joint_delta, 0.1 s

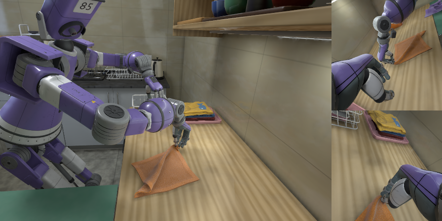R joints 91 30 -78 82 68 -58 5, 564 -50 38, -12 -10 -99, 67 72 -16, 0, tips 15 38 124, 22 48 125, 4 47 125, -12 47 122. L joints 97 59 -71 127 72 -62 19, 445 111 178, 0 0 -100, -66 75 0, 29, tips 15 -25 124, 21 -68 125, 4 -69 126, -13 -69 121. Torso joints 427. Base. Camera 451 -824 528, 6 92 -38, 100 -5 4

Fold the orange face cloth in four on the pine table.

R509466484480495516504500t506537478i496475486m501488493r500500500 L514534493479517513491501t500501500i500500500m499499500r500499501 B500500500
